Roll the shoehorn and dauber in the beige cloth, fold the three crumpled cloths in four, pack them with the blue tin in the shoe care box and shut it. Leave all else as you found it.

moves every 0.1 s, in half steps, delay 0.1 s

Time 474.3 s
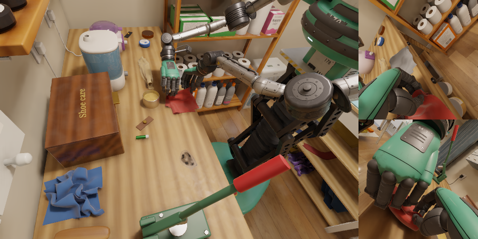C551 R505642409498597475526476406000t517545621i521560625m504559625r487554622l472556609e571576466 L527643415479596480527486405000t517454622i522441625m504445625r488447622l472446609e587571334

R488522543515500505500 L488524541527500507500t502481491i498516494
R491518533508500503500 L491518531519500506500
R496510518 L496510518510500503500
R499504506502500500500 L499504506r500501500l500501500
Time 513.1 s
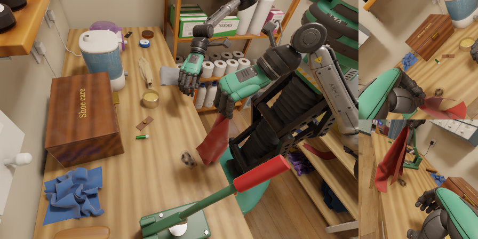C551 R527620390508597477456483412050t515515624i521579625m504579625r487579622l473582609e581563489 L540586336507600501599493510000t514458625i522449626m505450626r487453622l473452609e616576286

hold
hold
hold
hold
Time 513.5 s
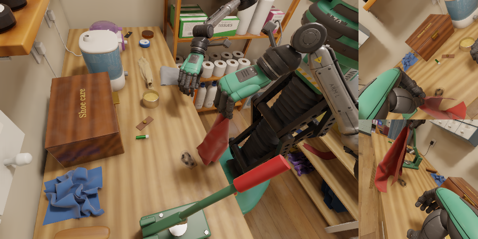C551 R527620390508597477456483412050t515515624i521579625m504579625r487579622l473582609e581563489 L540586336507600501599493510000t514458625i522449626m505450626r487453622l473452609e616576286

hold
hold
hold
hold
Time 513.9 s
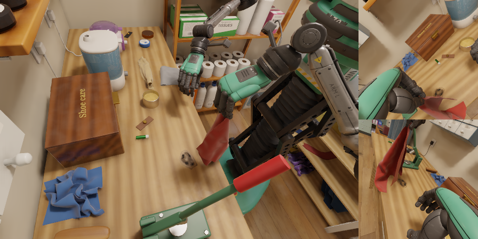C551 R527620390508597477456483412050t515515624i521579625m504579625r487579622l473582609e581563489 L540586336507600501599493510000t514458625i522449626m505450626r487453622l473452609e616576286

hold
hold
hold
hold
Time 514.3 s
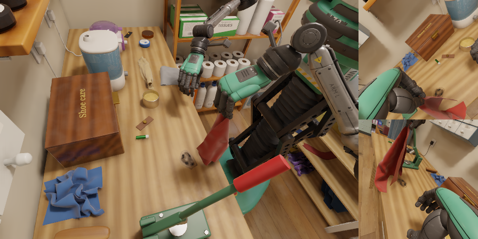C551 R527620390508597477456483412050t515515624i521579625m504579625r487579622l473582609e581563489 L540586336507600501599493510000t514458625i522449626m505450626r487453622l473452609e616576286

hold
hold
hold
hold
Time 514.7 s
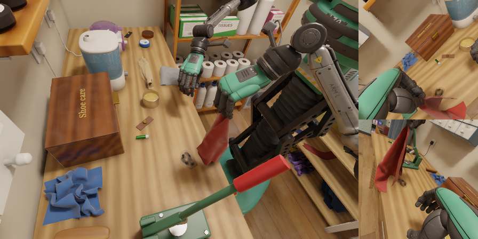C551 R527620390508597477456483412050t515515624i521579625m504579625r487579622l473582609e581563489 L540586336507600501599493510000t514458625i522449626m505450626r487453622l473452609e616576286

hold
hold
hold
hold
R513506485495512494500t500503500i500499500m500499500r500498500l500497500
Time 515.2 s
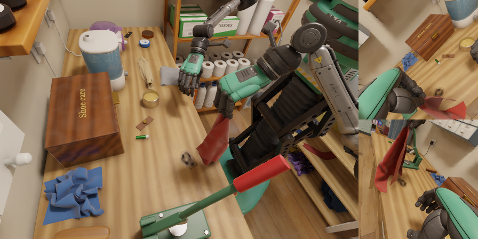C551 R527620390508597477456483412050t515515624i521579625m504579625r487579622l473582609e581563489 L540586336507600501599493510000t514458625i522449626m505450626r487453622l473452609e616576286

R523514470493524489500t501510499i499495499m500498499
R532518461493530485500t500503500i500499500m500499500
R530516461493532485500t501509499i500495500m500497500
R532516461493532485500t500497501i500500501m500499501
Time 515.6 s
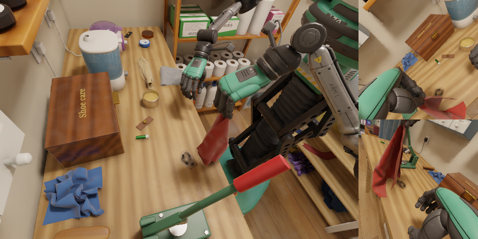C551 R531623385512595472442484420042t515520624i521577625m504578625r487577622l473579609e584568487 L540586336507600501599493510000t514458625i522449626m505450626r487453622l473452609e616576286

R530518461492532483500m500499500
R532518461492532483500
R531516463493532485500
R533516463493532485500
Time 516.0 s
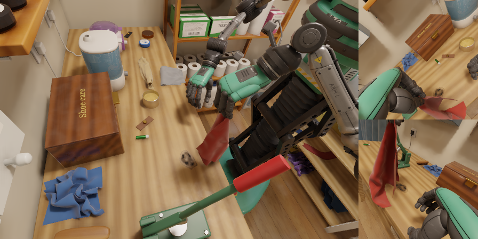C551 R537626376516592463424488436043t515518625i521576626m504576625r487577622l473579609e592578482 L540586336507600501599493510000t514458625i522449626m505450626r487453622l473452609e616576286

R533516463493530485500
R532518461492530483500
R528518461493532485500i500499499m500499500r500499500l500499500
R515518466491532487500
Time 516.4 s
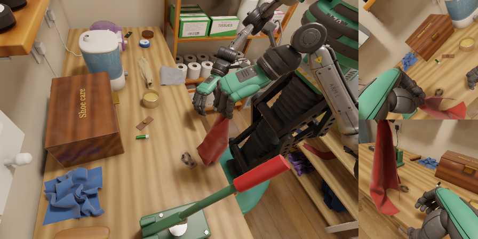C551 R544630369518587455411494454043t515518625i521576626m504576625r487577622l473579609e604587472 L540586336507600501599493510000t514458625i522449626m505450626r487453622l473452609e616576286

R501516470489530491500
R491514473489528493500
R491516471489530495500r500499500
R491516471489530495500
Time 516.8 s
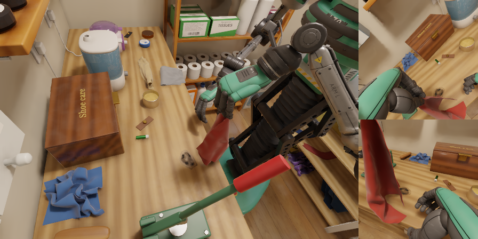C551 R544633362513583445403498474042t515518625i521575625m504575625r487577622l473578609e613593462 L540586336507600501599493510000t514458625i522449626m505450626r487453622l473452609e616576286

R491514469489528495500
R489512467492518497500
R486510463e494510460
R484508461e471506475
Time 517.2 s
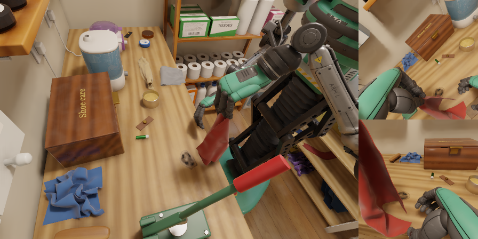C551 R541636356506579438401500490042t515518625i521575625m504575625r487576622l473578609e618596451 L540586336507600501599493510000t514458625i522449626m505450626r487453622l473452609e616576286

R485506465e464504481
R490504477e475502490
hold
hold
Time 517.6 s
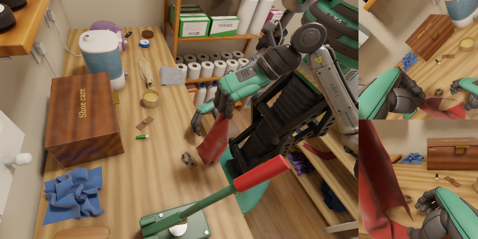C551 R539637350506579438401500490042t515518625i521575625m504575625r487576622l473578609e613596449 L540586336507600501599493510000t514458625i522449626m505450626r487453622l473452609e616576286

hold
hold
hold
hold
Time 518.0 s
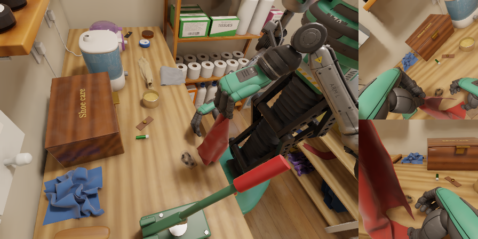C551 R539637350506579438401500490042t515518625i521575625m504575625r487576622l473578609e613596449 L540586336507600501599493510000t514458625i522449626m505450626r487453622l473452609e616576286

hold
hold
hold
R497500486t500503499i500499500m500497500r500497500l499497500e484502496
R491502473t500505499m500499500r500495500l499494500e471502489
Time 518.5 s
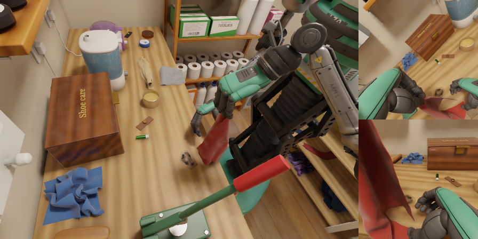C551 R539637349506579438400500490041t515518625i521575625m504575625r487575622l473578609e613596449 L540586336507600501599493510000t514458625i522449626m505450626r487453622l473452609e616576286

R489502469t501513498i500495500m500497500r500495500l500495500e472502483
R492502477t500503500i500497500m500496500l500497500e484500483
R497500488t499501500i500496500
Rt500505499i500497499l500499500
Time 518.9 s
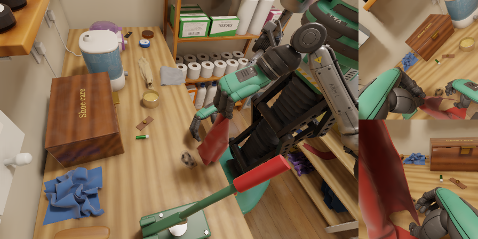C551 R537638344506579438401500490030t516525624i521571625m504570625r487570622l472573609e609597446 L540586336507600501599493510000t514458625i522449626m505450626r487453622l473452609e616576286

R500498500t499499500i500499500
Rt500501501i500497501m500497500r500497500l500497500
Ri500498501l500497500
Rt500499500i500501500m500499500
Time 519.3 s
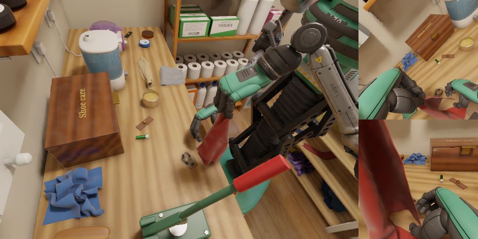C551 R537637344506579438401500490026t515527624i521567625m504567625r487568622l472570609e608597446 L540586336507600501599493510000t514458625i522449626m505450626r487453622l473452609e616576286

Rt501508498i500497499m500497499
Rt500502500i500497500m500498500r500497500l500498500
Rt500503500m500496500l500497500
Rt499497501i500501501m500501501r500497500l500497500
Rt500509498i500496499m500498500
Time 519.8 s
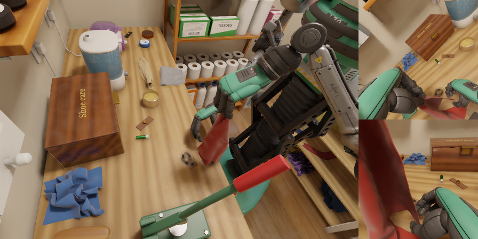C551 R537637344506579438401500490020t515530624i521565625m504564625r487565622l472567609e608597446 L540586336507600501599493510000t514458625i522449626m505450626r487453622l473452609e616576286

Rt500500501i500498500m500499500
Rt500505499i500496499m500498499
Rt501509497i500493498m500496499r500497500l500497500
Rt500499500i500499500m500499500
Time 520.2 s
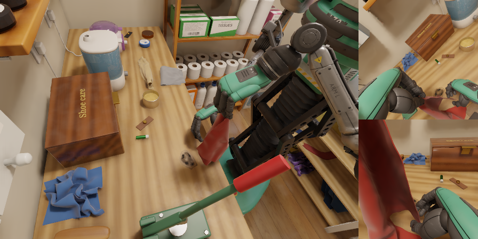C551 R537637344506579438401500490014t515533624i521562625m504563625r487564622l472566609e608597446 L540586336507600501599493510000t514458625i522449626m505450626r487453622l473452609e616576286

Rt501506499i500498500m500499500
Rt501513495i500494498m500497499r500497500l500496500
Rt502522491i499489496m500494498r500497500
Rt501516493r500496500l500497500
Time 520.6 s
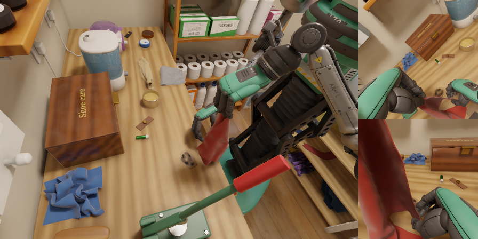C551 R537637344506579438401500490001t516543621i521557624m504560624r487560622l472562609e608597446 L540586336507600501599493510000t514458625i522449626m505450626r487453622l473452609e616576286

Rt502515494i499490497m500496499l500498500
Rt503515493i500489496l500498500
Rt503516493i500488496m500496499r500498500l500498500
Ri500487496l500498500
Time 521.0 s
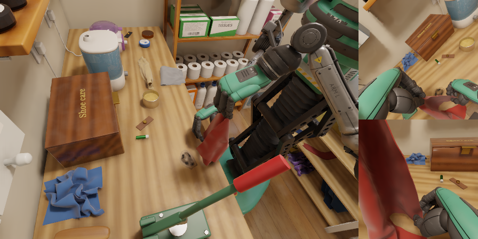C551 R537637344506579438401500490000t515546621i521559625m504557623r487556622l472558609e608597446 L540586336507600501599493510000t514458625i522449626m505450626r487453622l473452609e616576286

Rr500498500
Rt503516493i499486495m501496499l500498500
Rt503517492i499485494m501495498r500498500
hold
Rl500499500
Rm500495498
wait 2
R499496528502498500500 L506500501504500500500
